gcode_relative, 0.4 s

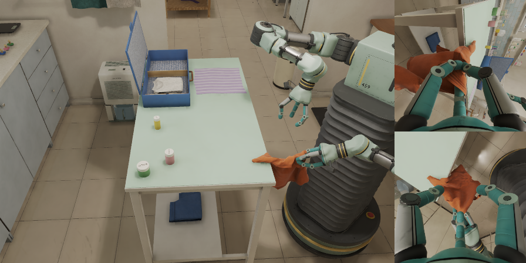R 381 -199 990, 31 -5 -95, -74 61 -27, 71, tips 0 -43 147, 38 22 147, -37 22 147. L 452 -69 880, 57 -68 -46, 64 1 77, 0, tips 0 7 147, 7 2 147, -5 -6 148. Base. Camera 1381 354 1855, -49 -57 -66, -76 65 -1

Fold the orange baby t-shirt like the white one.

T1 G91 G1 X0.0 Y0.0 Z0.0 A0.0 B0.0 C0.0 S70.8
T2 G91 G1 X0.0 Y0.0 Z0.0 A0.0 B0.0 C0.0 S50.9
